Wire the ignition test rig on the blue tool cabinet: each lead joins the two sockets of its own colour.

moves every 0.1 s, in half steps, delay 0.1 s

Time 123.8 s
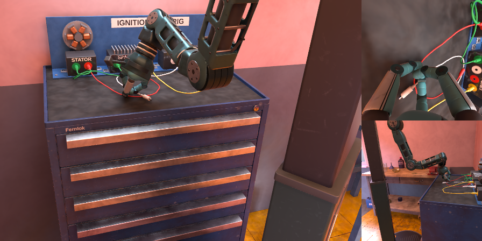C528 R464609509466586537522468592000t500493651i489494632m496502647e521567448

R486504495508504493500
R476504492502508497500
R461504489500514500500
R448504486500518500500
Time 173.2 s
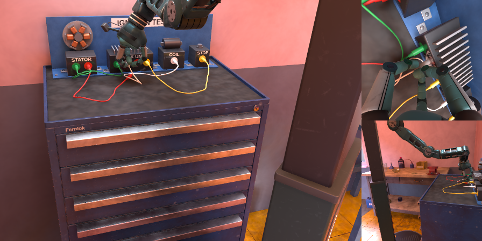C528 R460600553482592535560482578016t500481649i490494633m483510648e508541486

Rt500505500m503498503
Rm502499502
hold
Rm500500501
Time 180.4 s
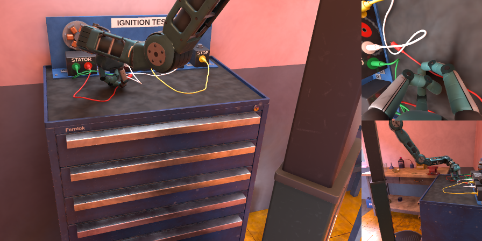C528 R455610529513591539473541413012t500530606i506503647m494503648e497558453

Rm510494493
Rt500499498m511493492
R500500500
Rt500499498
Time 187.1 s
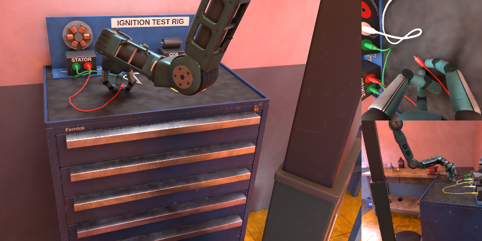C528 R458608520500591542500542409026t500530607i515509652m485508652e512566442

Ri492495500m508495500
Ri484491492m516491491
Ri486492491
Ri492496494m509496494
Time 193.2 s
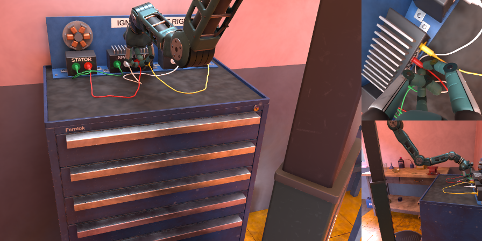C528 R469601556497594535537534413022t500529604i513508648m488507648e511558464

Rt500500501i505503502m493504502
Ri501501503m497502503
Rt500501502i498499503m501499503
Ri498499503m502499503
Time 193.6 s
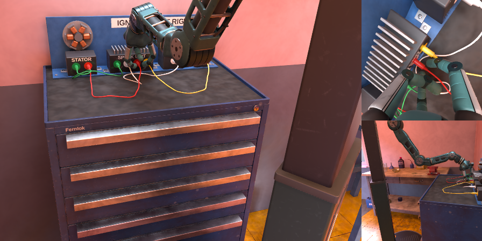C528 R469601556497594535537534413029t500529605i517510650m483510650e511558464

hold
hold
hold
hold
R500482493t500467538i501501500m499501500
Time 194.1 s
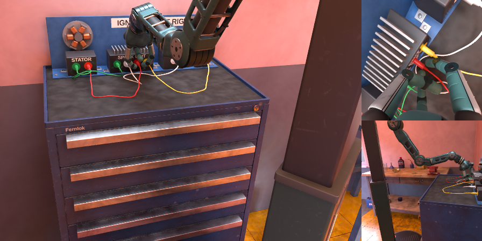C528 R469601556497594535537534413028t500530606i516509652m484509652e511558464

R502464484t500453543i506504500m493504500
R504452471499504502500t500443537i511506500m489506500
R508448459499508504500t500460514i515508500m486508500
R516448445498508506500t500475504i513507500m487507500
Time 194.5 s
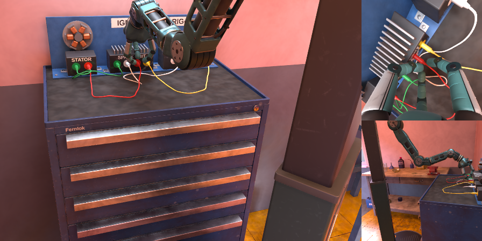C528 R470593551496594535534534412032t500479650i523513652m477513652e512560460

R524448433498508506500t500488501
R528448429497504508500
R527450433497502508500
R523458445498500503500t500499500
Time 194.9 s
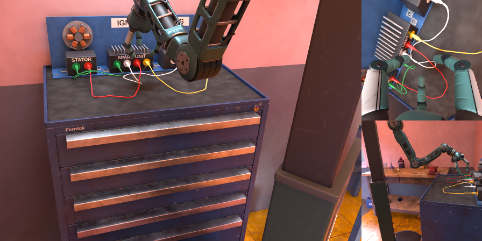C528 R475581537492594534529535411060t500462652i533519652m467519652e517565452

R516470462497496500500
R509486482
R504496495
hold
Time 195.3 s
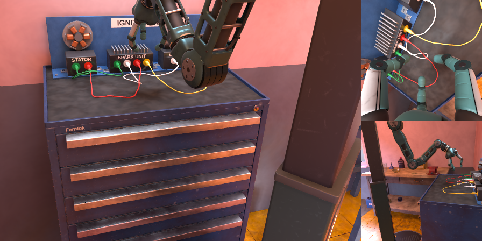C528 R478576530491594533530534411061t500461652i533519652m466519652e518566450

hold
hold
hold
hold
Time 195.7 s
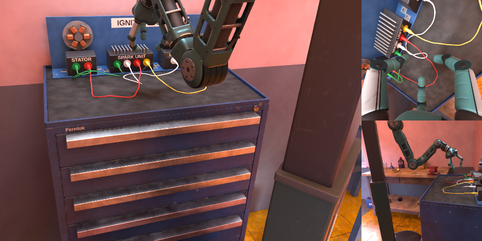C528 R478576530491594533530534411061t500461652i533519652m466519652e518566450

hold
hold
hold
hold
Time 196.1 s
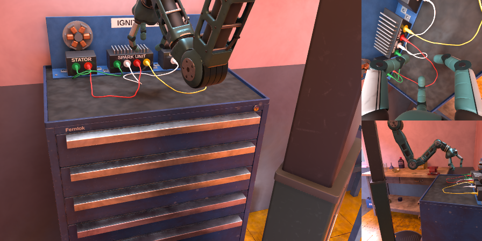C528 R478576530491594533530534411061t500461652i533519652m466519652e518566450

hold
hold
hold
hold
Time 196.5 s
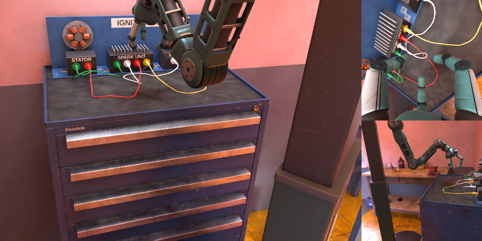C528 R478576530491594533530534411061t500461652i533519652m466519652e518566450

done
